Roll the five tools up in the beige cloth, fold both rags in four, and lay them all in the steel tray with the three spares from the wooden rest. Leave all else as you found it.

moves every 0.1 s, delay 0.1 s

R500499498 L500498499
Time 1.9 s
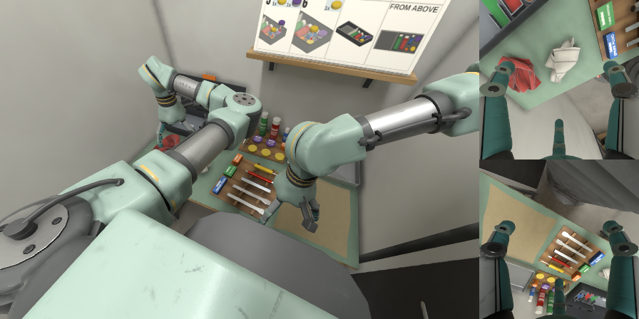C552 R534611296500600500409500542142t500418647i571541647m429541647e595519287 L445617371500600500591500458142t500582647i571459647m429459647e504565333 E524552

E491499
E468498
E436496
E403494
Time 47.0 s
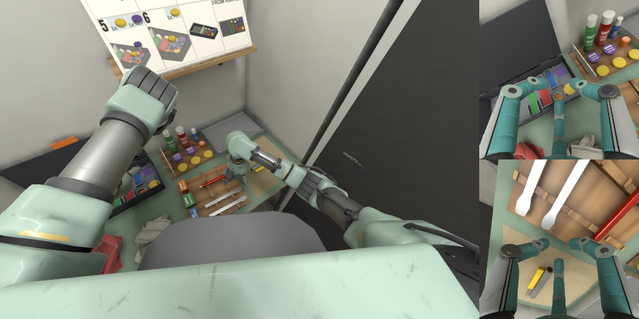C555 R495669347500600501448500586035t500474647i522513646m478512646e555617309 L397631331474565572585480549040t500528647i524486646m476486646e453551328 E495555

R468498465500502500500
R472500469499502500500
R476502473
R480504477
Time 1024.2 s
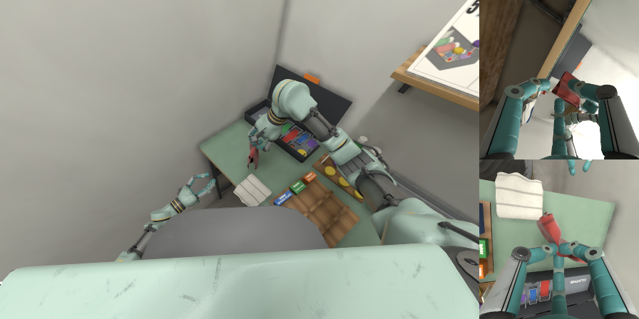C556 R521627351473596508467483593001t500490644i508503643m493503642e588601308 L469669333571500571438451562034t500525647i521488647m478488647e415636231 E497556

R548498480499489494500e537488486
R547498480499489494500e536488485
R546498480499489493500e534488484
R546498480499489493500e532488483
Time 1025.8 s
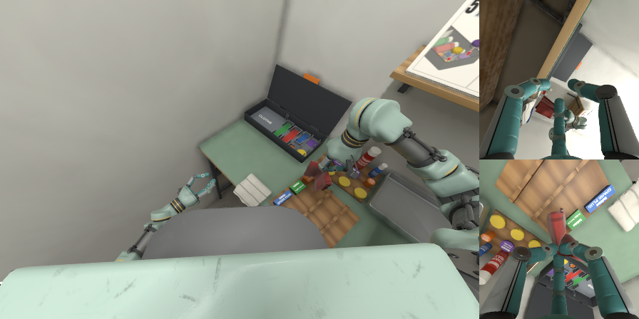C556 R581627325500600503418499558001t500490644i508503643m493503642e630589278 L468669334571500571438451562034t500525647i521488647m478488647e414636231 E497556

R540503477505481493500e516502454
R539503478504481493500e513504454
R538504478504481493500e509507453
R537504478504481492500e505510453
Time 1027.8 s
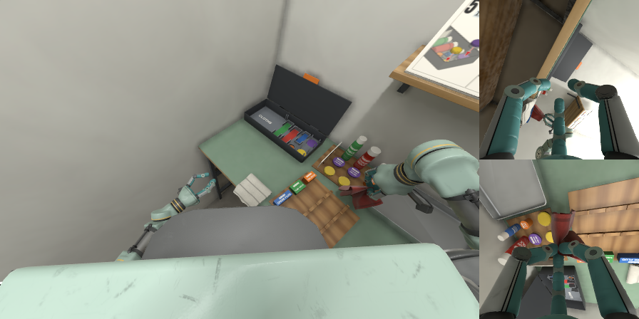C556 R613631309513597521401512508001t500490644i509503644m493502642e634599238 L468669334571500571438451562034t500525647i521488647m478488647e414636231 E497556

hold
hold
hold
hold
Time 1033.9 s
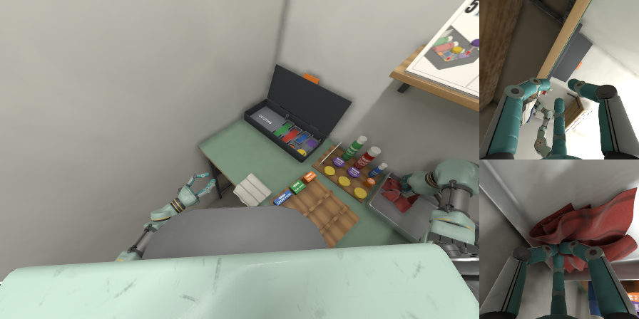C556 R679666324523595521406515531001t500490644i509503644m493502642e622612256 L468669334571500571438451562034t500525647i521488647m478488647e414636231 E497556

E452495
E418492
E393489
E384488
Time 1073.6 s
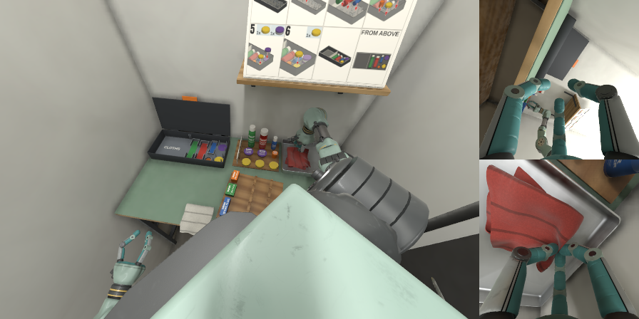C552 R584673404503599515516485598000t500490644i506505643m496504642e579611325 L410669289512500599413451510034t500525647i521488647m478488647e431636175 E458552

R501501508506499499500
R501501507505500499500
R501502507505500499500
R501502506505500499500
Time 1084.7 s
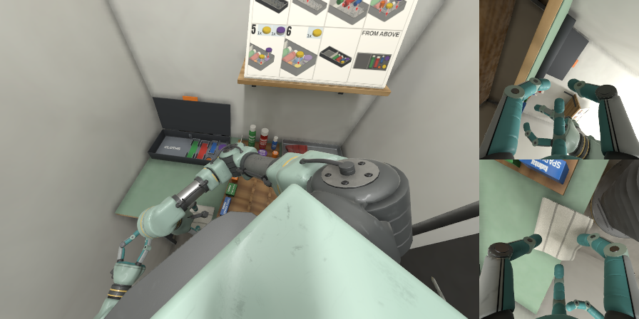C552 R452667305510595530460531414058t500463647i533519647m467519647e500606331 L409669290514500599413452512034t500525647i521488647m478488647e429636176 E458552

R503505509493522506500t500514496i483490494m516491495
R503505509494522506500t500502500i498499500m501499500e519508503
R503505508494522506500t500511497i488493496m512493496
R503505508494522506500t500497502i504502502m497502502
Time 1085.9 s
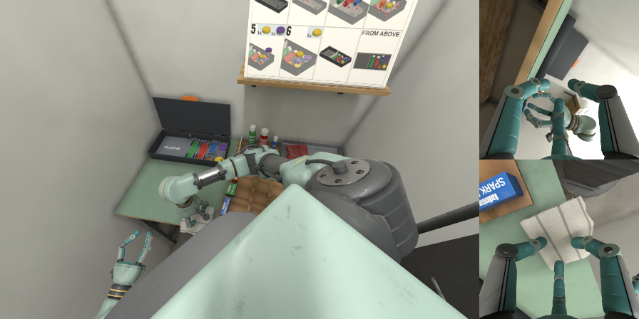C552 R453673312502600502407503462045t500469647i526515646m473516646e518612334 L409669290514500599413451512034t500525647i521488647m478488647e428635176 E458552

R502506503
R501507501e505507494
R501507501
R500507500
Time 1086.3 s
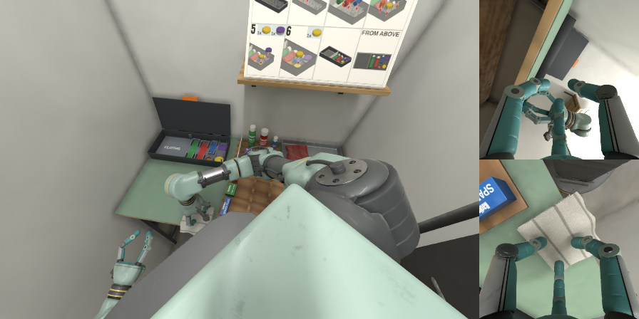C552 R454675313500600500405500469045t500469647i526515646m473516646e520613333 L409669290514500599413451512034t500525647i521488647m478488647e428636176 E458552

R501508500
R501508499
R501507499500500501500
R501504501
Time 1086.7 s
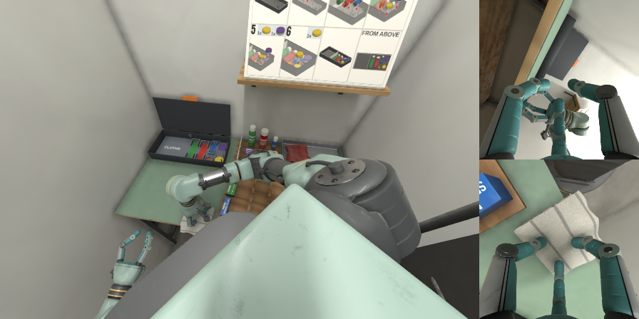C552 R454678313500600500405501469045t500469647i526515646m473516646e521615332 L409669290514500599413451512034t500525647i521488647m478488647e428636176 E458552

R501502502
R502500504
R502499504
R502499505
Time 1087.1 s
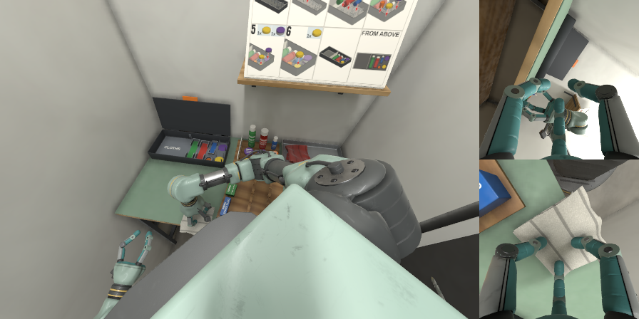C552 R454679314500600500405500469045t500469647i526515646m473516646e522615331 L409669290514500599413451512034t500525647i521488647m478488647e428636176 E458552

R502499505
R502499505
R502499504
hold
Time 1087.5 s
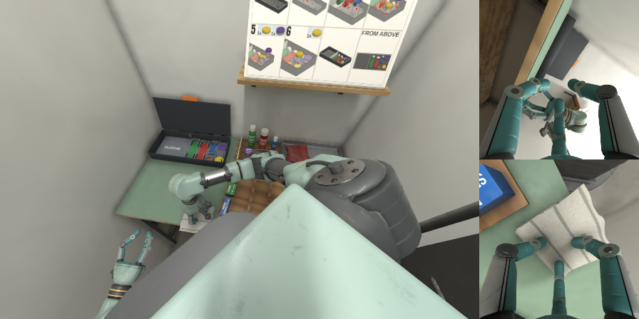C552 R454679316500600500405500469045t500469647i526515646m474516646e522615332 L409669290514500599413451512034t500525647i521488647m478488647e428636176 E458552

R501499501
hold
Rt500499500
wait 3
R501499498 L501502500
R500499496 L501505500
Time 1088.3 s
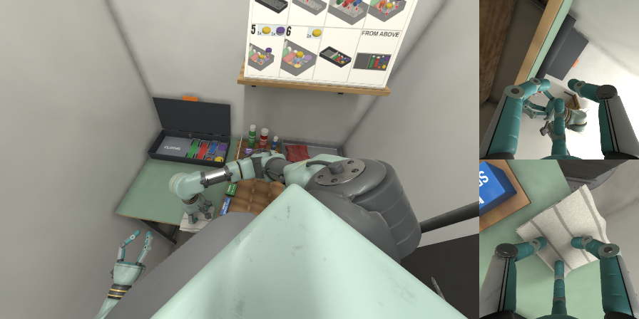C552 R454679316500600500405500469045t500469647i526515646m474516646e523615332 L409669290514500599413451512034t500525647i521488647m478488647e428636176 E458552

R500499494 L501507500
R500499494 L501508499
R500498494 L501508499
R500498494 L501508499
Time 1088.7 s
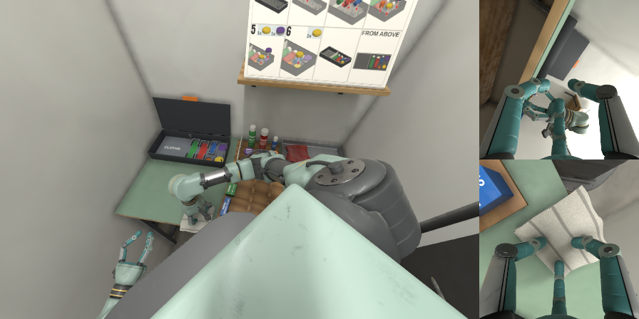C552 R454679315500600500405500469045t500469647i526515646m474516646e522615332 L409671290514500599413451512034t500525647i521488647m478488647e429636177 E458552

R500498493 L501508499
R500498494t500497500i503502500m497501500 L501508500
R500495496 L501508500
R500492499 L501508500
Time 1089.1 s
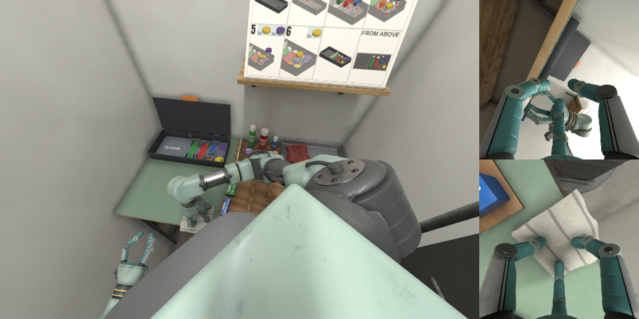C552 R454679313500600500405500469048t500467647i527516646m472516646e522615331 L409674290514500599413451512034t500525647i521488647m478488647e429637179 E458552

R501489503 L500508499
R502489506 L500508499
R503491511498500500500 L500508500
R503494515496499501500 L501508500
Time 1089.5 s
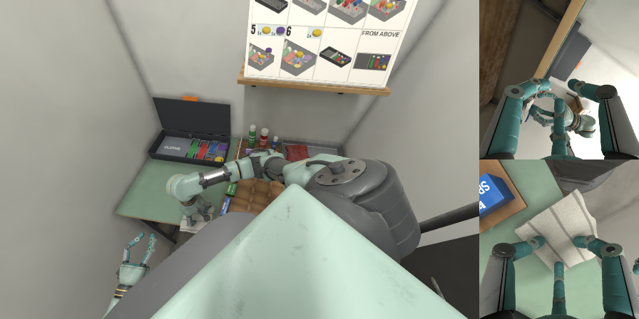C552 R454676314500600500405500469051t500466647i529517646m471517646e522614332 L409678290514500599413451512034t500525647i521488647m478488647e430637181 E458552

R504497519495499501500 L501508500
R505500520495499501500 L501508499
R505501520495499501500 L501505499
R504502518495499501500
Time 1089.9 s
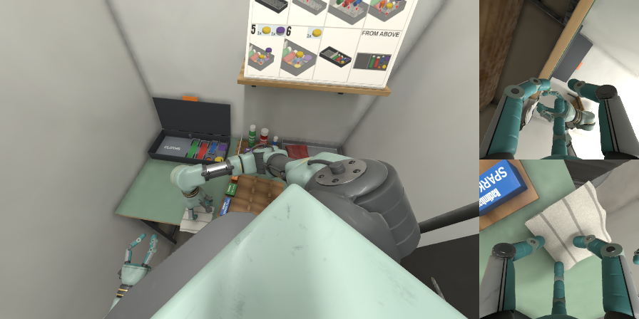C552 R455676321499600494405497468051t500466647i529517646m471517646e525612335 L409681290514500599413451512034t500525647i521488647m478488647e430638184 E458552

R503503514
R502504510
R502505505499500500500
R501506502
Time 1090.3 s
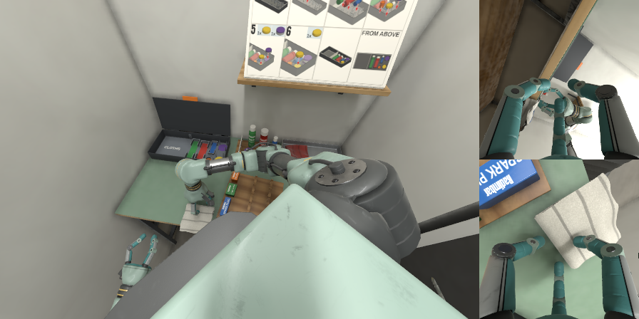C552 R456677324498600491406495467051t500466647i529517646m471517646e527611336 L409681290514500599413451512034t500525647i521488647m478488647e430638184 E458552

R501506500
R501506499
R501504499
hold
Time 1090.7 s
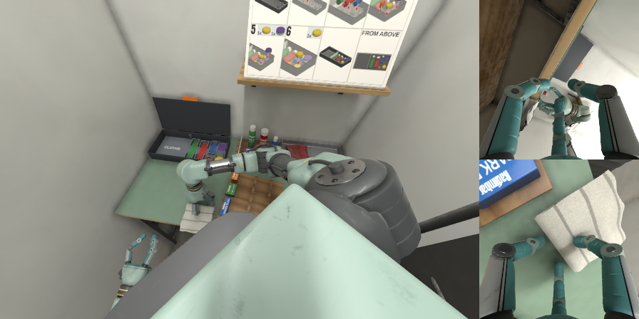C552 R456680325498600490406495468051t500466647i529517646m471517646e527612335 L409681290514500599413451512034t500525647i521488647m478488647e430638184 E458552

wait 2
R500499498t500503499i497498499m504498499
R500499498499500500500t500512497i487492496m514492496
R500499497t500521492i476486489m525486488
R500499497t500522491i474485487m526485486
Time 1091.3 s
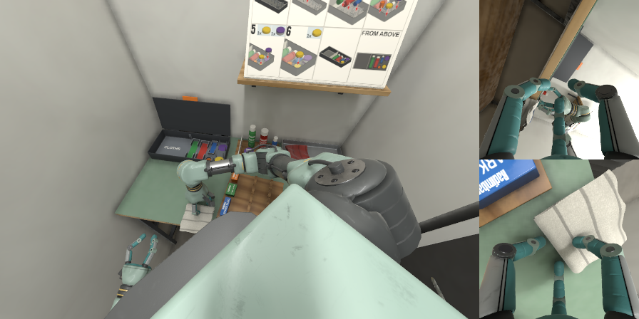C552 R456680324498600490406495467044t500469646i526515645m474515645e527613335 L409681290514500599413451512034t500525647i521488647m478488647e430638184 E458552

R500499497499500501500t500495503i506504504m493504504
R500499496t500488507i513507509m486508509
R501499497498500501500t500487507i515509509
R501498497t500497502i505503503m495503503
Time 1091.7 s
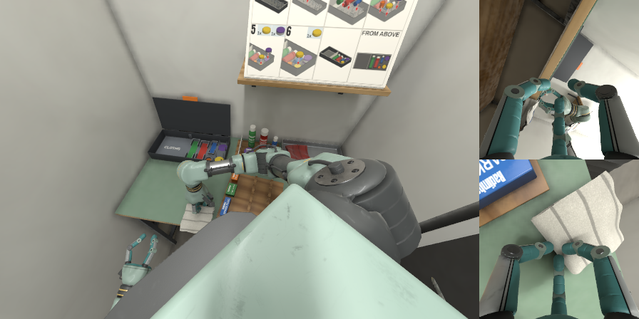C552 R455680323498599489406494468029t500475646i519511645m481511645e527613334 L409681290514500599413451512034t500525647i521488647m478488647e430638184 E458552

R501499497498500500500t500501500m499501501
R500499496t500470502i489494496m510495496
R500500496498500500500t500499496i459477484m540477484
Rt500509493i452472475m547473475
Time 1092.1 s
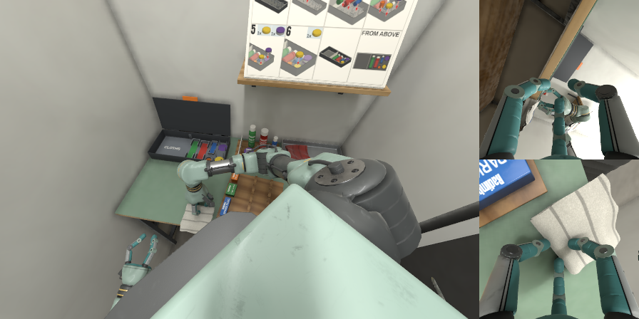C552 R455680323497599487406493468033t500472647i520512646m480511646e527613335 L409681290514500599413451512034t500525647i521488647m478488647e430638184 E458552

R501501497498500500500t500523490i459476474m541477474
R502501497498500500500t500514494i464486473m535486475
R502501498498500500500t500503500i470495480m529495482
R502501498497500501500t500498502i476496484m523496486
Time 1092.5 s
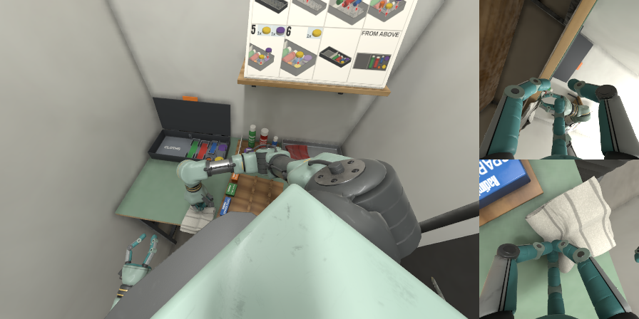C552 R455680322497599485406493468011t500481640i505490645m496490644e526613335 L409681290514500599413451512034t500525647i521488647m478488647e430638184 E458552

R501501497497500501500t500499503i482500489m516500490
Rt500493505i504514499m495514500
R501501496498500500500t500502505i507517501m491518502
R501501496t500504504i506514501m493515503
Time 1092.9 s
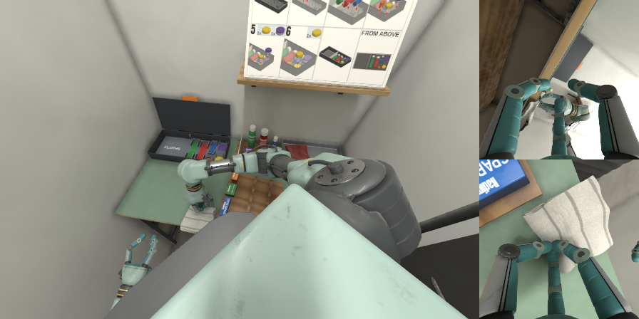C552 R455680321496598482406491468008t500478644i506496645m495495644e527613334 L409681290514500599413451512034t500525647i521488647m478488647e430638184 E458552

R500500496t500506503m495509503
R500501495t500499500i493497498m505499499
R500501495t500507495i479489489m518490490
Rt500516489i469483478m528484479
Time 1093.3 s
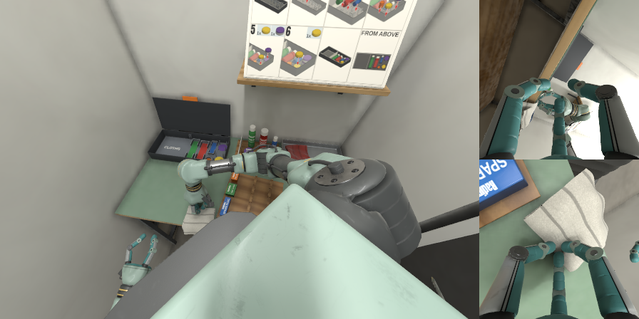C552 R455679320497598481406491468006t500484645i508504646m493504645e526613334 L409681290514500599413451512034t500525647i521488647m478488647e430638184 E458552

Rt500519489i470484475m529485476
R501499498i472488477m528489478
R501499498t500514492m527489478
Rt500515491i471487475m529488476
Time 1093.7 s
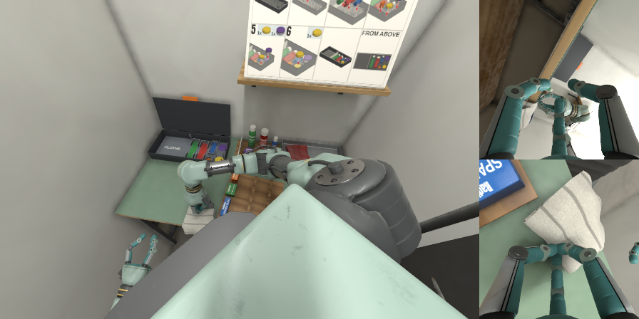C552 R455680319497598481406491468000t500489642i505499644m495498644e527613334 L409681290514500599413451512034t500525647i521488647m478488647e430638184 E458552

Rt500516491
hold
Rt500516490i470487474m530488475
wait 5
R501496500
R501493501
R501492503
R501492504
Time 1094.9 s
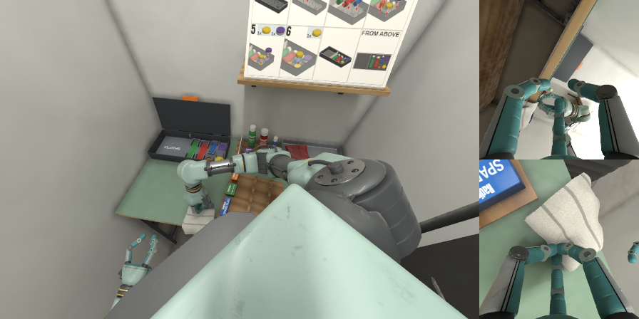C552 R455679320497598481406491468000t500489642i505499644m495498644e527613334 L409681290514500599413451512034t500525647i521488647m478488647e430638184 E458552

R501494504
R501495504
R502496504t500494504i499503502m501504502
R502497504t500496504i497502502m502503502
